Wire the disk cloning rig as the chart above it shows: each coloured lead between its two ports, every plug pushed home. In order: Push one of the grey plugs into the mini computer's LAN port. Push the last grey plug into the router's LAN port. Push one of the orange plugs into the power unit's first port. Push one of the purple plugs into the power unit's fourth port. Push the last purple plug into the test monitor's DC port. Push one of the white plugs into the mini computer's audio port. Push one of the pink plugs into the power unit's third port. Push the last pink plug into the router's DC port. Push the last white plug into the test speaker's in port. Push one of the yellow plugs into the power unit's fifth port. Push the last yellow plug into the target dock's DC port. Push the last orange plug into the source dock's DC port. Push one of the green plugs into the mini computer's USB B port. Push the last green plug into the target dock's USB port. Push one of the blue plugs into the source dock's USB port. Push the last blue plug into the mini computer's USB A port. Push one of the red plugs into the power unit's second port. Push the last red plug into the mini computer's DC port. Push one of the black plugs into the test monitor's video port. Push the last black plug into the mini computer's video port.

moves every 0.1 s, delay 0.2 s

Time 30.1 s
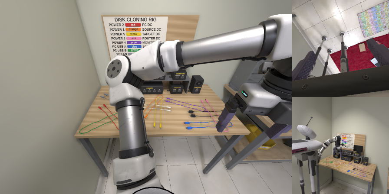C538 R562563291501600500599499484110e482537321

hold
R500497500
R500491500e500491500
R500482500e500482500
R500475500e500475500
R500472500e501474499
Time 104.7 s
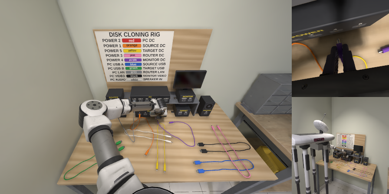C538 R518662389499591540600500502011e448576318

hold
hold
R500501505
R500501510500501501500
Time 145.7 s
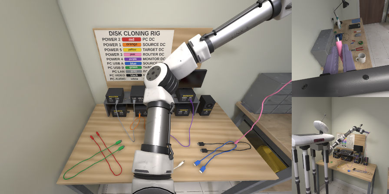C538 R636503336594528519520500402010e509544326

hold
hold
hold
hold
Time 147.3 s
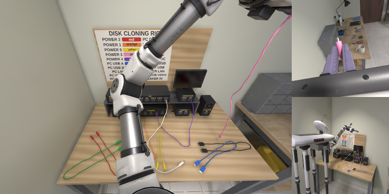C538 R594501337594527519520500402010e480554328

R418500501e458522487
R419501500501501501500e461522485
R419500500e463520483
R419500501e466517482
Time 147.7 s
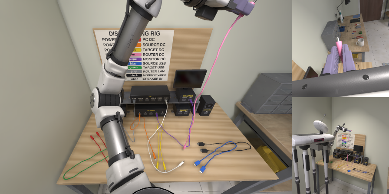C538 R557501337594527519520500402010e461563324

R418502501e468516481
R419512501e469523480
R421524501500499500500
R430542502500498501500
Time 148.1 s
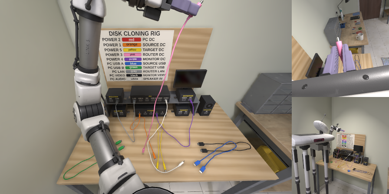C538 R525501337594528519519500402010e447571317

R442556504499496503500
R461565505498492506500e481551476
R478566506497487509500e483547473
R493563507496483511500e487538475
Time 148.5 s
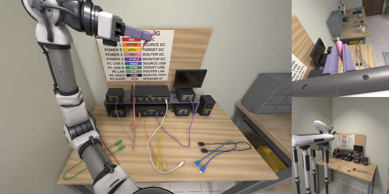C538 R499519338593529522523500403010e437587309

R501559508495481511500e491531478
R505558509494481512500e493527481
R505557510493480511500e495523482
R506556511492480511500e494520482
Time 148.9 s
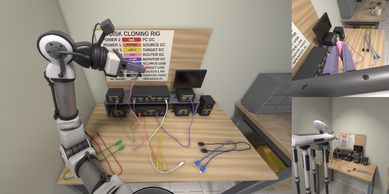C538 R496544341580543541546500411010e431604299

R506555511492480510500e489512477
R506556512491480510500e490508480
R506556513491480509500e495508486
R507555515490480508500e496503490
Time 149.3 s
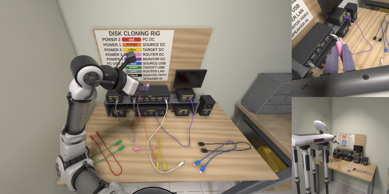C538 R498567345559558555568500427010e429612291

R507555516489480507500e494496492
R506554516489480507500e497495499
R506554517489480506500e499492504
R507553519488480505500e500487509
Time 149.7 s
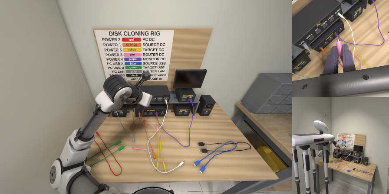C538 R501589351536572560586499449010e426614286

R506553520488480504500e505489514
R507553521488480503500e509490519
R507554523488480502500e511491521
R506555526489482501500e513496520
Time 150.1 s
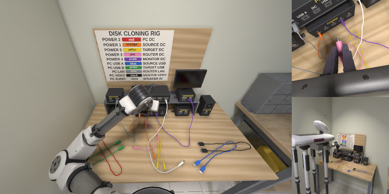C538 R503611359515583554597500474011e427610289

R506557529490485501500
R506560534493489500500
R506561538496493500500
R504558539498497499500
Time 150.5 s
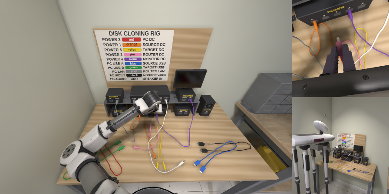C538 R506633369501590543600500498011e432610297

R502551538
R501539531
R500526523501500500500
R500512512
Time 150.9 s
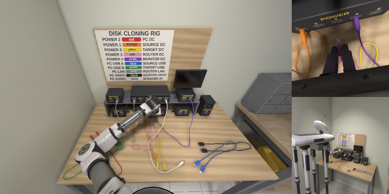C538 R507656384499591540600500502011e440619301

hold
hold
hold
hold
R501502506500501501500
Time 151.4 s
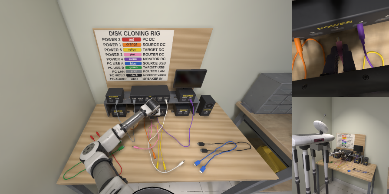C538 R507660388499591541600500502011e443621302

R502503510
R502503512
R501501510500500501500
R500500510
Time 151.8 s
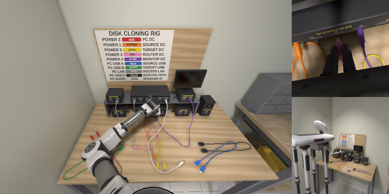C538 R508661391499591541600501501011e444621303

R500500510
R500500511
R500500512
R500500510
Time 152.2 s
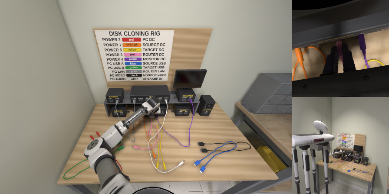C538 R508661394498592540600502502011e446620306

R500500508
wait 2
R500500504
R500500500503500499512
hold
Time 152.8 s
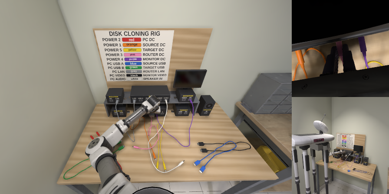C538 R508661395497592539600502501011e447620307

hold
hold
R500500500
hold
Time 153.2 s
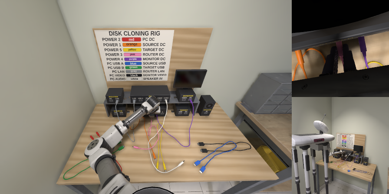C538 R508661394498591540600502501012e446620306

R500498499
R500492494
R499484486
R496476472e485494490
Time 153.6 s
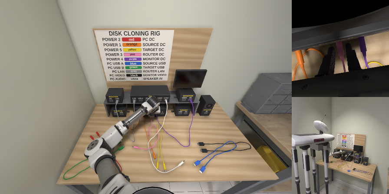C538 R508661394498591541600501501023e446620306

R493472460e479494483
R489476452e477498476
R487483451e478503472
R488491460499499500500e483504476
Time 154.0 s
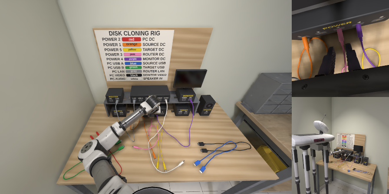C538 R506652385498591542600501501023e440619302

R491496472499498500500
R495499485
hold
hold
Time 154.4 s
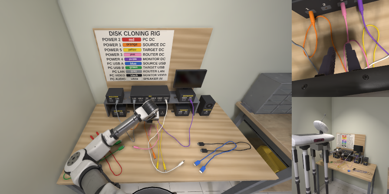C538 R502647369498591542600501503023e433620292

hold
Re497491502
Re490477503
R500500500e486464505
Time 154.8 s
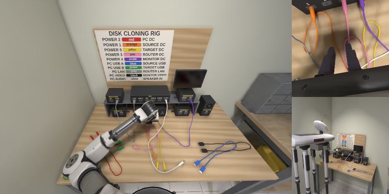C538 R501647367498591541600501503023e433620291

Re487459506
R501500500e489457506
Re492456506
R501500500e495457506
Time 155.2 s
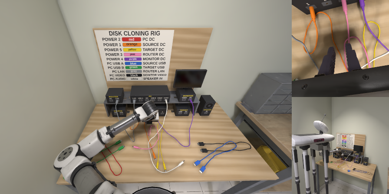C538 R501647367497591541600502503023e428608293

Re496455505
R501500499e499457505
Re502456506
Re502468503
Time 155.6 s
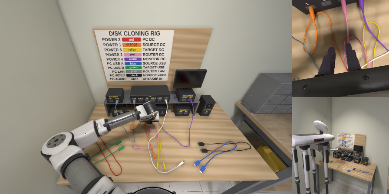C538 R501647368497591541600501503023e426591295

hold
hold
R500500500499500500500
R500500500
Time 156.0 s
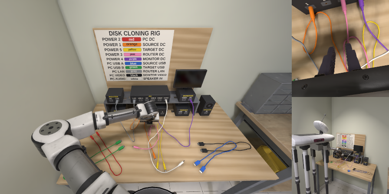C538 R501647367497591542600502503023e426578297

hold
R499500498500499500500
R495499490500497500500
R492499482500492500500
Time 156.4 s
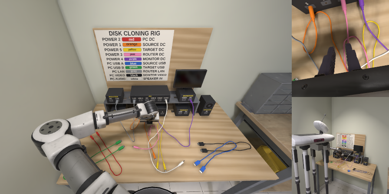C538 R501647367497591541600502503023e426578297

R489499475500482500500
R488501471500472500500e498500498
R488503470500466500500
R488504470500463500500
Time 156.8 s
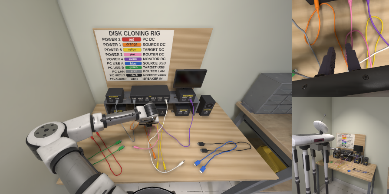C538 R498647361492591540599501515023e425579294

R488506470500461500500e505512509
R487507470500461500500e505512507
R487508470499461500500e506503508
R487509471499462500500e505497507
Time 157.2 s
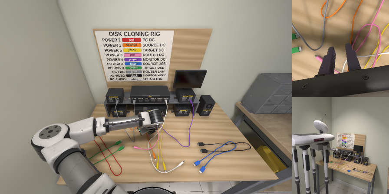C538 R494648351477591535583500555023e425582296

R486512473500466501500e501502502
R485515476500472501500e496512495
R485518482500482500500e495513491
R488517489500492500500
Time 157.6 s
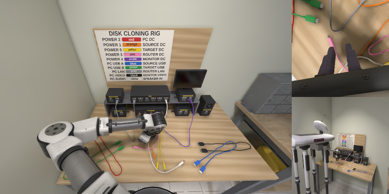C538 R488652338461591517540500592023e427583298

R493510495500498500500
R497504498
hold
hold
